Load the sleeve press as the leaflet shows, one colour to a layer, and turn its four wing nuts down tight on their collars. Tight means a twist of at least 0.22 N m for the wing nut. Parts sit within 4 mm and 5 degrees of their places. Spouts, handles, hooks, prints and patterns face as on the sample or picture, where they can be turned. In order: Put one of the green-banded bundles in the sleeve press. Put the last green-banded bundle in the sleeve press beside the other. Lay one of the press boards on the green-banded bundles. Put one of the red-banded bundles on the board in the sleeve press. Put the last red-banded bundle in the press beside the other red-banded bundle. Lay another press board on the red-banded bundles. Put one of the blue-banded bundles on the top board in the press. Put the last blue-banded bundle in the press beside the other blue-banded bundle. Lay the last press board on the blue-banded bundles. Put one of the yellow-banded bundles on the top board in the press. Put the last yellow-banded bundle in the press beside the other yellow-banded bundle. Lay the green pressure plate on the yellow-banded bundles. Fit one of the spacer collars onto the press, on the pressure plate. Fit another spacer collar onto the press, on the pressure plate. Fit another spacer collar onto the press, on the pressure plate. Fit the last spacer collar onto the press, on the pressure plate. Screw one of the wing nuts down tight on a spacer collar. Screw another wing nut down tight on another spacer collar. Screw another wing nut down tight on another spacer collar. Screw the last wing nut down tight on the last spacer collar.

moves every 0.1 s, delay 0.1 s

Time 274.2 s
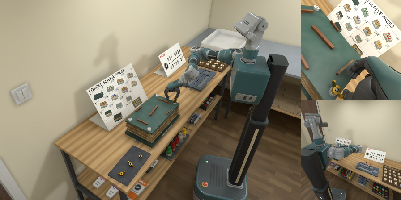C537 R537724551500600501403500524033t513527623i524574625m506574625r490540566l479540559e582681624

R504501477500500500500t499492501
R497500481t502491501
R495500486500501500500t505491502
R496500491t508493502e494497494
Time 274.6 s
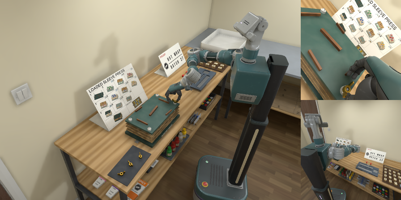C537 R536724545501600501403500524040t507519624i524574625m506574625r490540566l479540559e577683619

R499500493t510496501
Rt512499501
R501500496t512501500
Rt511503500
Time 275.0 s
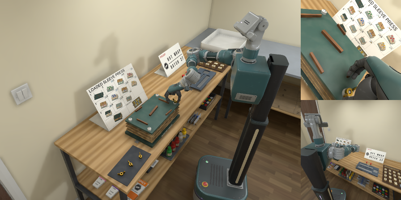C537 R536724544501600501403500524045t512514625i524574625m506574625r490540566l479540559e576682618

Rt510504500
R502500497500499500500t505501500i500497500m500497500
R505499499500495500500t501502500i500492500m500491500
R507498501500491500500t500503500i500497501m501497500
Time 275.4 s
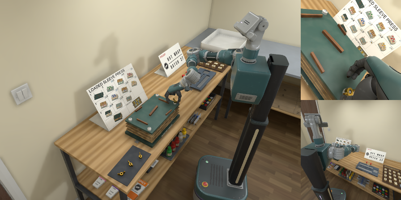C537 R536724544501600501402500522041t517514625i524571625m506571625r490540566l479540559e577681619

R508498504500489500500t499516498i499496499m500496498r500500499l500500499
R507499504500488500500t501531493i499490497m500490496r500500497l500500498
R505500502500488500500t503541485i498482494m499482493l500500497
R503500499500492500500t499494501i501499501m500499502r500500501l500499501
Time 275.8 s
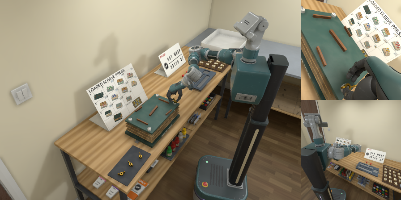C537 R539724546501600501400501505006t516538621i522558622m506559621r490540564l479540557e582679624

R500500498500506500500t499491503i501508503
R500500498500522500500t500504499i500504501m500499500r500501500l500500501
R501501498500535500500t502521493i499491497m500490496r500500497l501501498e473493475
R501500499500543500500t502519494i499491498m500491497r500500497e465476467
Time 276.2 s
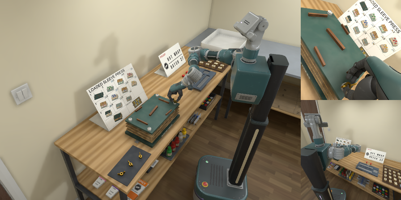C537 R539724545501600500404501529010t515535622i523560623m506561624r490540564l479539558e577680619

R499499500501547500500i500494499m499491497r500500497l501501498e464468464
R499500500501548500500t502512496r500500497l500500498e469470464
R499500501501548500500t502507498i500501501m499493498l500500498e474469464
R500500501501549500500t502504499i500503501r500500497l500500498e479469468
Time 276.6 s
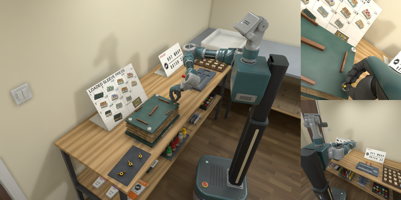C537 R539724546501600500441501581003t514540622i523554623m506561625r490540560l479540555e564667605

R500500501501549500500t502501501i500503502m500495499l500501498e484474472
R501500501501548500500t502499501i501503501m500496499r500501498l500501498
R501501500501547500500t503498501i501503501m500497499
R501501500501546499500t503497501r500502500
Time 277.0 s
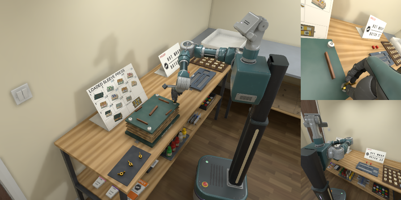C537 R539724546501600500504500600007t512538622i523558624m506561626r490541558l478541553e559660596

R501501500501540499500i500502501m500498499r500501502l501499502
R501501499500531500500t504496501r500500503
R501501498500517500500t503496501i500501500r500499503l500499503
R501501498500507500500i500501500r500499503
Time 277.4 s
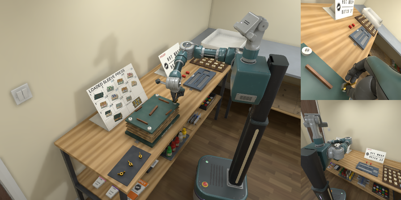C537 R539724547501600500546499589009t512537622i523560625m506562626r490541561l479540555e559660594

R500501498l500500502
Rr500500502
R500501498500502500500t504496502m500498500l501500502e499494498
R501501498500511500500
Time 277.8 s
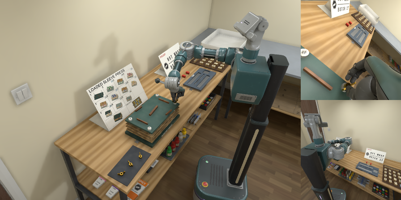C537 R539724547501600500548499588010t511537622i523561625m507562626r490541563l479540557e559659594

R501501498500521500500r500500501
R501502499500532500500t504496501
R501502499500538500500m499498499
R501502499500536500500
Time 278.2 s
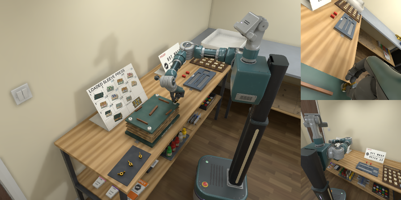C537 R539723547501600500578499563011t510536623i523561625m507563627r490541564l479540558e559661596

R501502498499528500500
R501502497499516500500t508496502i500501500m499499498
hold
Rm498498499
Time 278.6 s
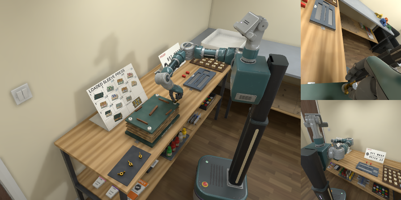C537 R539723548501600500591499541012t505536622i523562625m508565626r490541564l479540558e560663598

hold
Re498482497
hold
hold
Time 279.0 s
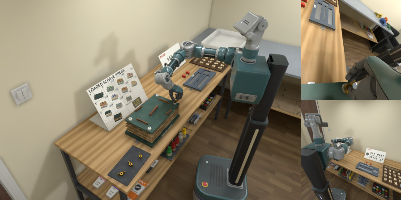C537 R539723548501600500591499541012t505537622i523562625m508565626r490541564l479540558e560658597

hold
hold
hold
R500502496500484500500t510495502m499498499r500500501e495475485
R500502495500466500500t510493502i500502500m499499499l500500501
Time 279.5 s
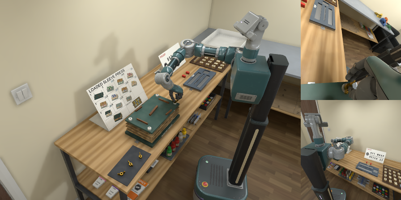C537 R539724548501600500588499548012t506537622i523562625m508565626r490541565l479540558e559654596

R500501495500456500500t509491502i500504500m499502499r500500501e495474480
R500501497500456500500t506490502i500504500e498479486
R500499499500465500500t504492502m499502500
R501496499500475500500t501497501m499501500
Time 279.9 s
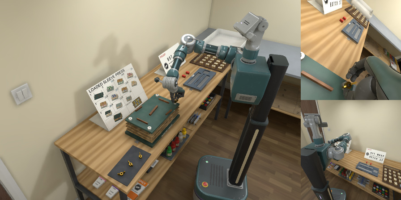C537 R539724546501600500548500588024t515527624i523566625m507567625r490541565l479540559e558645589

R500493499500481500500
R500491499500482500500
R501489499500485500500
R502488498500489500500
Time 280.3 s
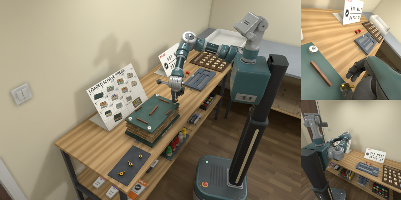C537 R539720546501600500524500597026t515526625i523567625m506567625r490541565l479540559e559641590

R503488494501496500500
R505488488501503500500
R508489480500510500500e497491483
R511490473500514500500e496490477
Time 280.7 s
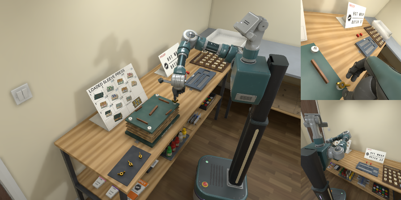C537 R540716542501600500526500597026t515526625i523567625m506567625r490541565l479540559e559638587

R511497468500517500500e494499474
R509505466500518500500e491518477
R508519465500518500500e488542480
R508529466499517500500e489558484
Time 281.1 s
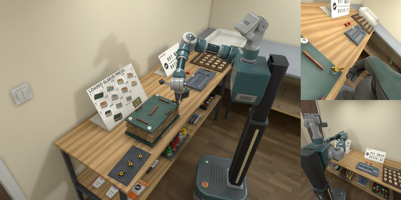C537 R544717529501600500548499588026t515526625i523567625m506567625r490541565l479540559e556644577

R510537467499517500500
R513538469500516500500
R514535473500514500500e501557485
R513531478499512500500e504555493
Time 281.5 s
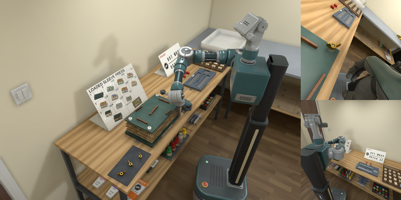C537 R549732516501600500566499575026t515526625i523567625m506567625r490541565l479540559e554665569

R509523487499509500500e505538496
R506513491500505501500e503516495
R504506495
hold
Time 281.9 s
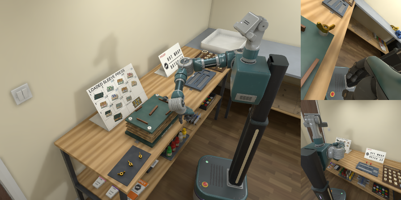C537 R551739512501600500573499568026t515526625i523567625m506567625r490541565l479540559e555676567

R500500500
hold
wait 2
B501502500
B503508500
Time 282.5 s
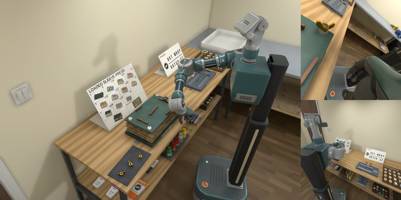C537 R551739512501600500573499569026t515526625i523567625m506567625r490541565l479540559e555675567

B506517500
B509527500
B512536501
B514544501
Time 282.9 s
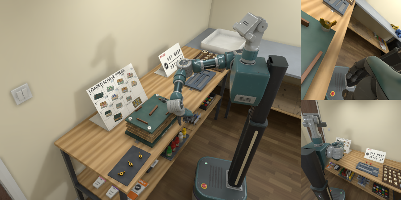C537 R547739506501600499573500569026t515526625i523567625m506567625r490541565l479540559e549675558

B517550501
B519556500
B521560501
B521563501
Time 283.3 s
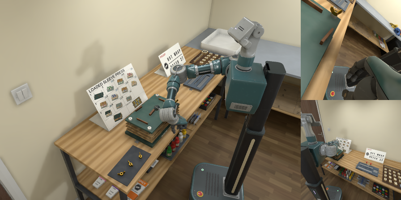C537 R535739487501600500573500569026t515526625i523567625m506567625r490541565l479540559e537675539

B522565501
B522566501
B522566501
B522563501
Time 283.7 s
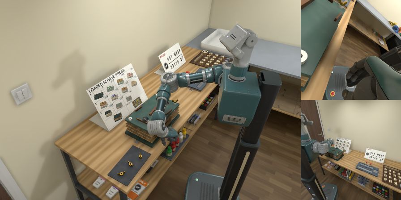C537 R519739463501600500572499569026t515526625i523567625m506567625r490541565l479540559e521675515

B521560501
B519555501
B516549501
B514542500
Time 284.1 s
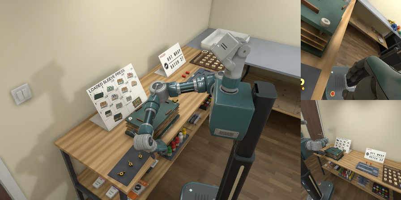C537 R505739441501600500572499569026t515526625i523567625m506567625r490541565l479540559e508675494

B512535500
B509527500
B506518501
hold
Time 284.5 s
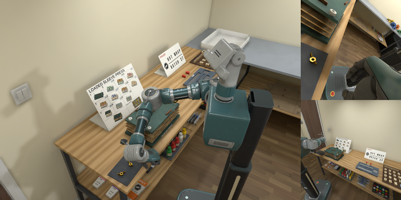C537 R497739429501600500572499569026t515526625i523567625m506567625r490541565l479540559e501675483

hold
hold
hold
hold
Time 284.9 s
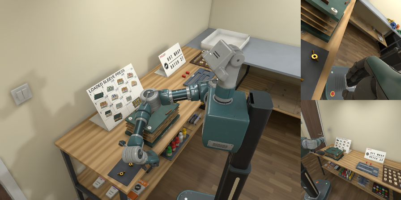C537 R497739429501600500572500569026t515526625i523567625m506567625r490541565l479540559e501675483

hold
hold
hold
hold
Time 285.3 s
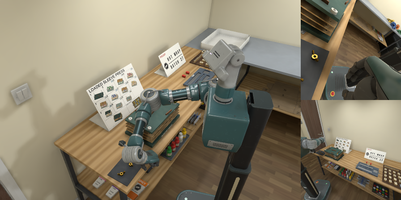C537 R497739428501600500572499569026t515526625i523567625m506567625r490541565l479540559e501675483

R495499504
R488498509
R478498516
R471500520
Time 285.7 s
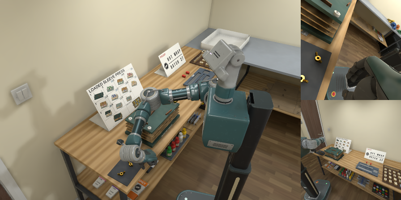C537 R492739432501600500572499569026t515526625i523567625m506567625r490541565l479540559e500674485

R464508523
R463515523
R468520521
R475520516e503517497
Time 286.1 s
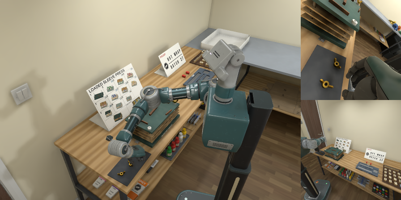C537 R477744441502600500572499569026t515526625i523567625m506567625r490541565l479540559e500675486

R483517511e504518497
R490511507
R496505503
hold
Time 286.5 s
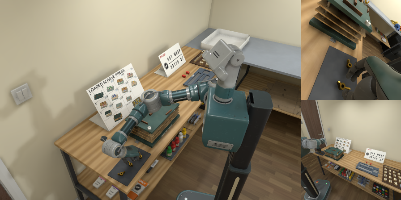C537 R472749444501600500572499569026t515526625i523567625m506567625r490541565l479540559e501679485

hold
hold
hold
R501499500500501500500
R501502500
